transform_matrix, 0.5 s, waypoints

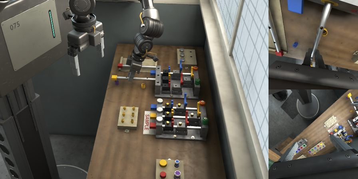R 312 42 406, 0 0 -100, 0 100 0, 110. L 207 445 45, -24 -12 -96, 48 -88 -1, 13. Base. Camera 875 -576 964, -42 65 -63, 84 54 0
right matrix: -1.000 -0.003 0.003 0.312 -0.003 1.000 0.003 0.042 -0.003 0.003 -1.000 0.406; gripper: 0.110
left matrix: 0.846 0.476 -0.240 0.207 0.461 -0.879 -0.120 0.445 -0.268 -0.010 -0.963 0.045; gripper: 0.013
base: 0.000 0.000 0.000

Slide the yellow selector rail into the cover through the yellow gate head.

right matrix: -1.000 -0.003 0.007 0.312 -0.003 1.000 -0.005 0.042 -0.007 -0.005 -1.000 0.406
left matrix: 0.856 0.459 -0.237 0.258 0.443 -0.888 -0.120 0.477 -0.266 -0.002 -0.964 0.045; gripper: 0.000
